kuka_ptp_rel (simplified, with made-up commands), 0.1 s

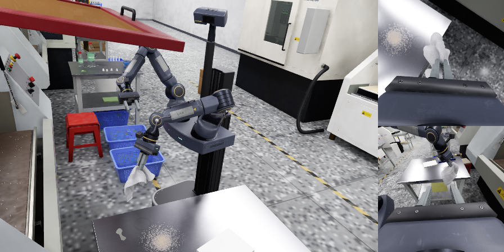R joints 7 27 15 107 61 47 -121, 471 7 1091, 16 93 -34, 99 -17 0, 46. L joints 42 42 51 89 -77 54 50, 601 346 963, 43 14 -89, 28 -96 -2, 8. Torso joints 523. Camera 1095 1296 1686, -56 -71 -43, -81 58 9

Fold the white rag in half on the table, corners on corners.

L: PTP_REL {A1 0.11, A2 -2.21, A3 1.85, A4 0.73, A5 3.62, A6 2.38, A7 -2.58}
L: GRIP(5.0)
